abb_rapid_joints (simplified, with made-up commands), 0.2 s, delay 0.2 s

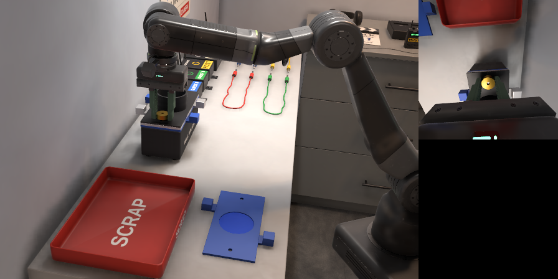R joints -70 44 38 0 98 100, 336 567 968, 0 0 -100, 50 86 0, 29. Torso joints 265. Base. Camera -682 848 1483, 81 -32 -48, -35 -94 5
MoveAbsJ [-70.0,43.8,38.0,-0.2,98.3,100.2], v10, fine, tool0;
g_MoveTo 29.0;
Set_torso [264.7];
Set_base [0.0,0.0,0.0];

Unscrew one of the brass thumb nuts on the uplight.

MoveAbsJ [-69.8,43.7,37.8,0.2,98.6,48.5], v10, fine, tool0;
g_MoveTo 0.4;
Set_base [-0.2,-0.1,0.0];
